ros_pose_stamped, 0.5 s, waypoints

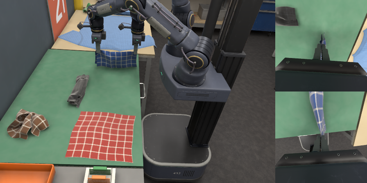R 322 -91 861, 0 -8 -100, 1 -100 8, 2. L 532 -85 859, 0 -8 -100, 0 -100 8, 3. Base. Camera 367 1029 1443, -6 -79 -61, -100 1 7
right_pose: {position: {x: 0.3219, y: -0.0906, z: 0.8606}, orientation: {x: 0.999, y: 0.003, z: 0.002, w: 0.039}}
right_gripper: {position: 0.0024}
left_pose: {position: {x: 0.5325, y: -0.0847, z: 0.8591}, orientation: {x: 0.999, y: 0.001, z: -0.001, w: 0.041}}
left_gripper: {position: 0.0026}
base: {forward: 0.0000, left: 0.0000, turn_left: 0.000}

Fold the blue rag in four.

right_pose: {position: {x: 0.3220, y: -0.1084, z: 0.8782}, orientation: {x: 0.999, y: 0.003, z: 0.001, w: 0.041}}
right_gripper: {position: 0.0013}
left_pose: {position: {x: 0.5384, y: -0.1081, z: 0.8761}, orientation: {x: 0.999, y: 0.000, z: -0.001, w: 0.043}}
left_gripper: {position: 0.0003}
base: {forward: -0.0006, left: -0.0006, turn_left: 0.000}
